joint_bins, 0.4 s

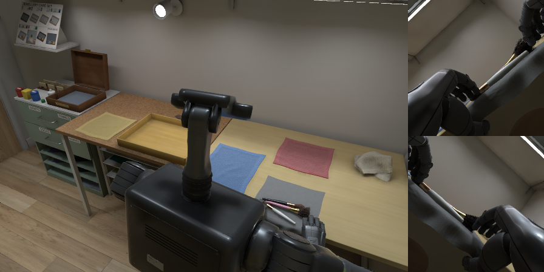R joints 59 64 -112 119 -71 -66 124, 447 -211 745, 79 17 -58, 54 25 81, 50, tips 15 14 124, 21 79 126, 4 80 126, -13 79 121, -28 82 109. L joints 46 14 -100 107 -56 -98 88, 425 -36 744, 81 3 -59, -59 10 -80, 50, tips 15 -14 124, 21 -79 125, 4 -79 125, -13 -80 122, -27 -82 109. Torso joints 198. Base. Camera -337 -272 1602, 71 46 -54, 54 -84 -1

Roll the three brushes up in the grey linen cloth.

129 130 129 131 129 129 126 134 128 128 128 128 128 128 128 128 128 128 128 128 128 128 128 128 127 128 130 128 127 125 131 128 128 128 128 128 128 128 128 128 128 128 128 128 128 128 128 128 128 128
